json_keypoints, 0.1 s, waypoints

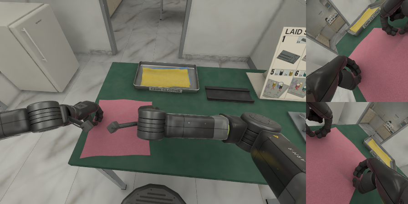R 366 69 12, 1 -1 -100, 97 23 1, 5, tips 16 38 120, 22 58 122, 6 58 122, -10 40 64, -21 39 58. L 364 272 13, 2 2 -100, -97 23 -2, 3, tips 16 -41 121, 23 -58 124, 6 -58 124, -10 -40 64, -21 -39 57. Base. Head 6 49. Camera 91 10 516, 62 6 -78, 10 -100 0
{"right": {"points": [365.4, 70.4, 132.0, 354.1, 66.6, 12.0, 378.7, 72.4, 12.1], "thumb": [16.0, 37.7, 120.1], "index": [22.5, 57.9, 122.4], "middle": [6.1, 58.1, 121.5], "ring": [-10.0, 40.1, 64.1], "little": [-21.2, 39.3, 57.6]}, "left": {"points": [361.6, 270.0, 133.0, 353.2, 274.7, 12.8, 375.4, 269.5, 13.2], "thumb": [16.2, -40.5, 121.3], "index": [22.8, -58.4, 123.5], "middle": [5.9, -58.3, 123.5], "ring": [-10.1, -39.7, 64.1], "little": [-21.4, -39.4, 57.4]}, "base": [0.0, 0.0, 0.000], "head": [0.098, 0.850]}

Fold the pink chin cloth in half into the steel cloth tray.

{"right": {"points": [364.8, 69.9, 130.9, 356.9, 66.4, 10.8, 376.4, 70.9, 11.0], "thumb": [17.5, 53.7, 114.8], "index": [21.8, 49.5, 119.5], "middle": [5.1, 50.7, 118.5], "ring": [-9.9, 40.0, 60.3], "little": [-20.2, 39.3, 55.3]}, "left": {"points": [359.5, 271.1, 131.2, 341.4, 277.9, 10.7, 385.0, 267.6, 11.9], "thumb": [14.6, -27.1, 124.5], "index": [24.7, -69.9, 127.0], "middle": [6.7, -64.8, 125.6], "ring": [-10.2, -39.9, 65.3], "little": [-21.4, -39.5, 58.6]}, "base": [0.1, 0.7, 0.000], "head": [0.101, 0.849]}
